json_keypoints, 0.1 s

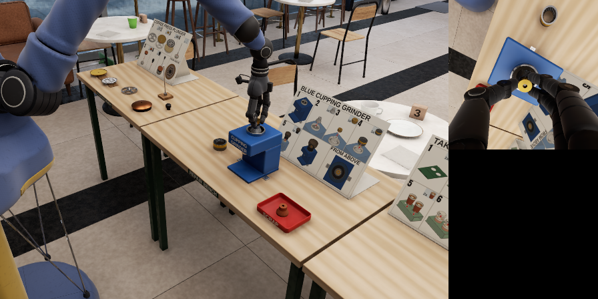R 519 -798 1002, 0 0 -100, 99 -11 0, 17, tips 0 -20 176, 15 19 178, -15 20 178. Base. Camera -725 -1130 1683, 79 29 -53, 36 -93 2
{"arm": {"points": [519.1, -798.1, 1122.1, 500.7, -796.3, 1002.1, 537.7, -800.2, 1002.2], "thumb": [0.0, -20.5, 176.3], "index": [15.2, 18.5, 178.4], "middle": [-15.2, 19.7, 178.4]}, "base": [0.0, 0.0, 0.000]}

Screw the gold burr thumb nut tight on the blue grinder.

{"arm": {"points": [520.2, -799.6, 1122.5, 499.8, -805.7, 1002.5, 540.1, -795.2, 1002.4], "thumb": [0.0, -23.7, 176.2], "index": [15.2, 21.3, 178.0], "middle": [-15.2, 22.7, 177.9]}, "base": [-0.1, 0.2, 0.000]}
